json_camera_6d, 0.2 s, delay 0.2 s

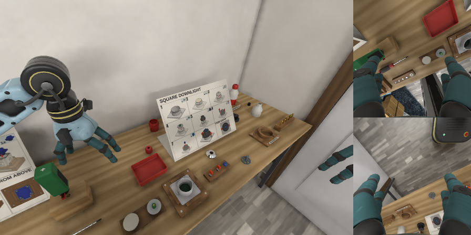R 463 142 383, 0 79 61, -100 3 -4, 112, tips 19 -66 131, 19 66 131, -19 66 131, -19 -66 131. L -237 102 405, 0 79 61, 100 -3 4, 112, tips 19 66 131, 19 -66 131, -19 -66 131, -19 66 131. Base. Head -3 37. Camera 1344, 0 -79 -61
{"right": {"position": [0.463, 0.142, 0.383], "rotation": [0.051, 0.607, -0.793, -0.999, 0.030, -0.041], "gripper": 0.112, "thumb": [0.019, -0.066, 0.131], "index": [0.019, 0.066, 0.131], "middle": [-0.019, 0.066, 0.131], "ring": [-0.019, -0.066, 0.131]}, "left": {"position": [-0.237, 0.102, 0.405], "rotation": [-0.050, -0.607, 0.793, 0.999, -0.030, 0.040], "gripper": 0.112, "thumb": [0.019, 0.066, 0.131], "index": [0.019, -0.066, 0.131], "middle": [-0.019, -0.066, 0.131], "ring": [-0.019, 0.066, 0.131]}, "base": [0.000, 0.000, 0.000], "head": [-0.051, 0.654]}

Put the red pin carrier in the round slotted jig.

{"right": {"position": [0.464, 0.142, 0.384], "rotation": [0.051, 0.608, -0.792, -0.999, 0.030, -0.042], "gripper": 0.112, "thumb": [0.019, -0.066, 0.131], "index": [0.019, 0.066, 0.131], "middle": [-0.019, 0.066, 0.131], "ring": [-0.019, -0.066, 0.131]}, "left": {"position": [-0.235, 0.101, 0.405], "rotation": [-0.050, -0.607, 0.793, 0.999, -0.030, 0.041], "gripper": 0.112, "thumb": [0.019, 0.066, 0.131], "index": [0.019, -0.066, 0.131], "middle": [-0.019, -0.066, 0.131], "ring": [-0.019, 0.066, 0.131]}, "base": [0.101, -0.051, -0.012], "head": [-0.051, 0.654]}
